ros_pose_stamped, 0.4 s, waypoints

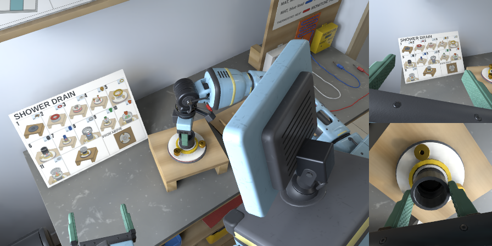R 561 -43 992, 0 0 -100, -63 78 0, 57. L 414 373 1180, 93 -36 -7, -36 -88 -29, 110. Base. Camera 18 448 1910, 49 -43 -76, -67 -74 -1
right_pose: {position: {x: 0.5613, y: -0.0429, z: 0.9916}, orientation: {x: 0.334, y: -0.942, z: 0.002, w: 0.001}}
right_gripper: {position: 0.0567}
left_pose: {position: {x: 0.4143, y: 0.3727, z: 1.1801}, orientation: {x: 0.691, y: -0.239, z: 0.681, w: 0.024}}
left_gripper: {position: 0.1100}
base: {forward: 0.0000, left: 0.0000, turn_left: 0.000}

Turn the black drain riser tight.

right_pose: {position: {x: 0.5607, y: -0.0423, z: 0.9916}, orientation: {x: 0.208, y: -0.978, z: 0.002, w: 0.001}}
right_gripper: {position: 0.0467}
left_pose: {position: {x: 0.4140, y: 0.3729, z: 1.1801}, orientation: {x: 0.691, y: -0.239, z: 0.682, w: 0.024}}
base: {forward: -0.0001, left: -0.0001, turn_left: 0.000}
